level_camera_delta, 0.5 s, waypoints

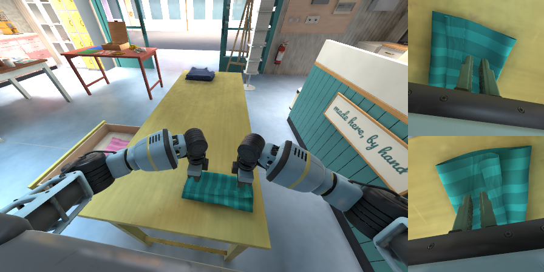R 149 528 283, -1 100 -4, -15 -4 -99, 13. L -28 528 307, 0 100 -5, 15 5 99, 12. Base. Head 9 43. Camera 1369, 0 68 73, 100 0 0

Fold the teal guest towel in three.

R497524501500500500500 L503523498 B500500500
